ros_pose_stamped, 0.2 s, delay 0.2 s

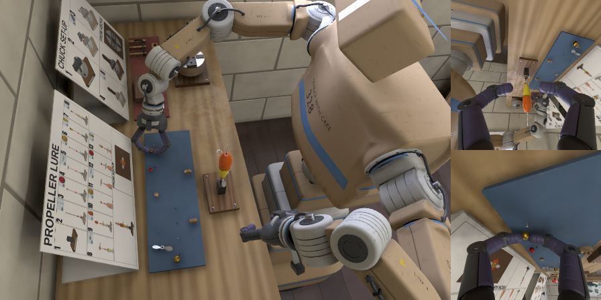R 558 -111 9, 16 44 -88, -94 35 1, 7, tips 0 -13 129, 0 11 129. L 317 240 216, 12 -48 -87, 97 25 0, 40, tips 0 29 130, 0 -28 131. Base. Camera 507 486 944, -17 -52 -84, -98 20 8
right_pose: {position: {x: 0.5576, y: -0.1105, z: 0.0093}, orientation: {x: -0.554, y: 0.797, z: 0.141, w: 0.196}}
right_gripper: {position: 0.0071}
right_thumb: {thumb_x: 0.0000, thumb_y: -0.0129, thumb_z: 0.1288}
right_index: {index_x: 0.0000, index_y: 0.0108, index_z: 0.1295}
left_pose: {position: {x: 0.3173, y: 0.2404, z: 0.2157}, orientation: {x: 0.594, y: 0.762, z: -0.158, w: 0.204}}
left_gripper: {position: 0.0401}
left_thumb: {thumb_x: 0.0000, thumb_y: 0.0287, thumb_z: 0.1304}
left_index: {index_x: 0.0000, index_y: -0.0280, index_z: 0.1306}
base: {forward: 0.0000, left: 0.0000, turn_left: 0.000}

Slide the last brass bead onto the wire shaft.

right_pose: {position: {x: 0.5450, y: -0.0991, z: 0.0580}, orientation: {x: -0.547, y: 0.802, z: 0.138, w: 0.198}}
right_gripper: {position: 0.0000}
right_thumb: {thumb_x: 0.0000, thumb_y: -0.0104, thumb_z: 0.1285}
right_index: {index_x: 0.0000, index_y: 0.0083, index_z: 0.1295}
left_pose: {position: {x: 0.3172, y: 0.2404, z: 0.2159}, orientation: {x: 0.593, y: 0.763, z: -0.158, w: 0.205}}
left_gripper: {position: 0.0399}
left_thumb: {thumb_x: 0.0000, thumb_y: 0.0281, thumb_z: 0.1303}
left_index: {index_x: 0.0000, index_y: -0.0272, index_z: 0.1305}
